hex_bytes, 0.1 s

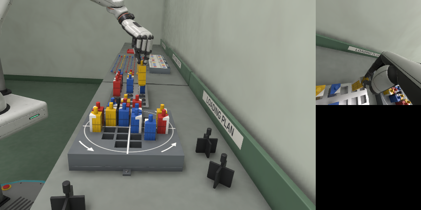R -61 209 1094, 6 100 -2, 87 -6 -48, 1, tips 21 49 177, 23 78 179, 9 63 90, -14 60 80, -31 59 73. Camera 443, 3 37 93, 100 -7 0

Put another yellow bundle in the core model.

71586179180381A71AFFF8008008008008008008008008008048137F6800800800
